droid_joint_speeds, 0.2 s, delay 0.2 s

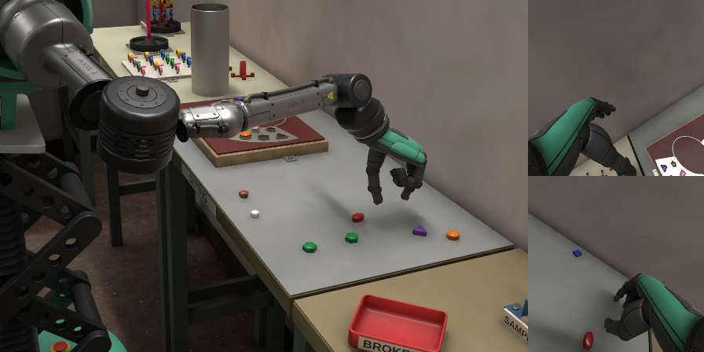R joints 47 68 -41 92 58 -54 26, 583 -416 46, 2 1 -100, 100 -9 2, 20, tips 15 22 125, 15 71 126, 6 44 74, -10 40 66, -21 39 59. L joints 103 29 -56 86 60 -103 45, 587 119 371, 0 0 -100, -100 0 0, 96, tips 15 12 123, 21 -106 124, 4 -106 125, -13 -107 122, -28 -104 102. Torso joints 218. Base. Camera -35 -1288 563, 37 83 -42, 92 -39 3

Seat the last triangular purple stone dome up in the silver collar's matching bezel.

[0.04, -0.09, 0.01, -0.28, -0.01, 0.04, -0.09, 0.79, 0.000, 0.000, 0.000, 0.000, 0.000, 0.000, 0.000, 0.000, 0.000, 0.000, 0.000, 0.000, 0.000, 0.000, 0.000, 0.00, 0.00, 0.00, 0.00, 0.00, 0.00, 0.00, 0.00, 0.000, 0.000, 0.000, 0.000, 0.000, 0.000, 0.000, 0.000, 0.000, 0.000, 0.000, 0.000, 0.000, 0.000, 0.000, 0.000, 0.000, 0.000, 0.00]
